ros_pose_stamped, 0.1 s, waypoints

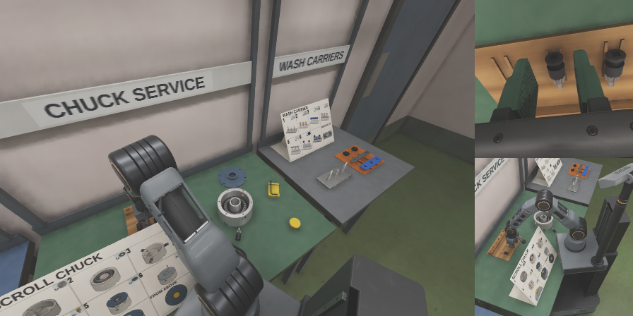R 495 -88 67, -1 0 -100, 45 89 -1, 38. Base. Head -59 41. Camera -17 94 765, 39 -65 -65, -86 -51 0
pose: {position: {x: 0.4946, y: -0.0876, z: 0.0665}, orientation: {x: -0.233, y: -0.972, z: 0.002, w: 0.004}}
gripper: {position: 0.0380}
base: {forward: 0.0000, left: 0.0000, turn_left: 0.000}
head: {pan: -1.035, tilt: 0.713}

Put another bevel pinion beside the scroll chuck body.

pose: {position: {x: 0.5004, y: -0.0926, z: 0.0457}, orientation: {x: -0.238, y: -0.971, z: 0.002, w: 0.001}}
base: {forward: 0.0001, left: 0.0000, turn_left: -0.001}
head: {pan: -1.031, tilt: 0.713}
